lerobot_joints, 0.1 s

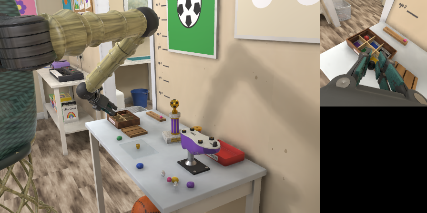R joints 97 7 49 102 34 69 127, 793 99 869, 76 -3 -64, -5 -100 -1, 21. Torso joints 748. Base. Camera -407 -877 1344, 84 46 -29, 48 -88 -3
{"j1.pos": 97.1, "j2.pos": 6.9, "j3.pos": 48.9, "j4.pos": 102.1, "j5.pos": 33.6, "j6.pos": 68.9, "j7.pos": 126.5, "grip.pos": 19, "t1.pos": 747.6, "forward.pos": 0.0, "left.pos": 0.0, "turn_left.pos": 0.0}

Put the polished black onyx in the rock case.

{"j1.pos": 96.4, "j2.pos": 6.4, "j3.pos": 50.2, "j4.pos": 97.4, "j5.pos": 39.2, "j6.pos": 72.7, "j7.pos": 127.3, "grip.pos": 0, "t1.pos": 747.9, "forward.pos": -0.2, "left.pos": 0.0, "turn_left.pos": 0.0}
